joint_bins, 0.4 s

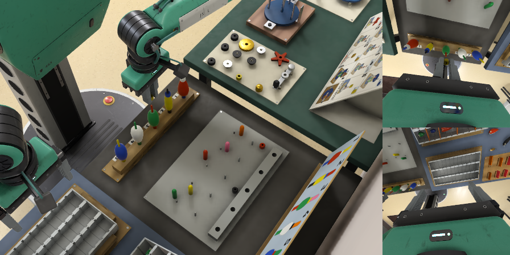R joints 113 68 -88 119 -71 106 -127, 452 -344 1063, 0 0 -100, 0 -100 0, 110. L joints 96 21 -89 124 96 -90 103, 387 8 927, 0 0 -100, 0 -100 0, 13. Torso joints 538. Base. Camera 858 -423 1797, -33 41 -85, 79 61 -2

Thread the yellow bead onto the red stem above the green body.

128 128 128 128 128 128 128 255 124 128 124 130 122 131 130 0 128 128 128 128
